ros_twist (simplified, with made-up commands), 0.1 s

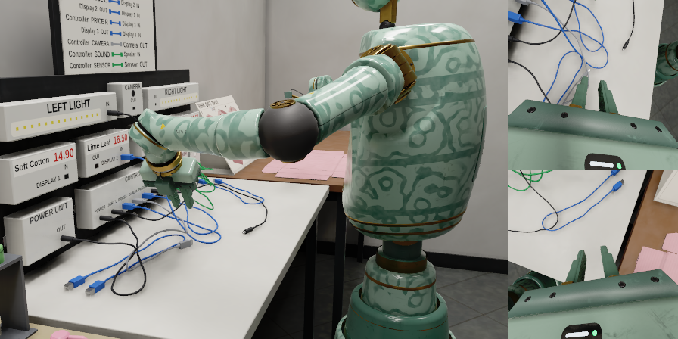R 373 -348 155, 46 25 -85, 50 -87 1, 28. L 467 302 124, 1 -60 -80, -100 -3 1, 20. Base. Camera 36 1252 425, 27 -94 -22, -96 -27 0

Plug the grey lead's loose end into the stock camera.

right_twist: {linear: {x: 0.000, y: 0.000, z: 0.000}, angular: {x: 0.00, y: 0.00, z: 0.00}}
right_gripper: {position: 0.028}
left_twist: {linear: {x: 0.049, y: -0.029, z: -0.035}, angular: {x: -0.09, y: -0.02, z: -0.70}}
left_gripper: {position: 0.020}
cmd_vel: {linear: {x: 0.000, y: 0.000}, angular: {z: 0.00}}
